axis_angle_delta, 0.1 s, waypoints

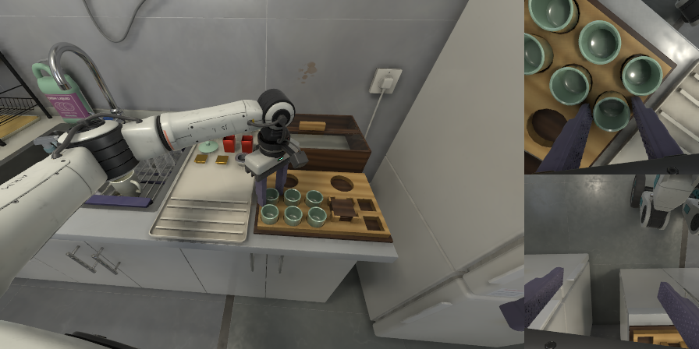R 270 -320 1000, 0 0 -100, 0 100 0, 128. L 511 81 840, 2 1 -100, -81 58 -1, 55. Base. Camera 150 19 1273, 70 17 -69, 23 -97 0

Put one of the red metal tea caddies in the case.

right position: 0.0 0.0 0.0
left position: 0.0 0.0 5.7
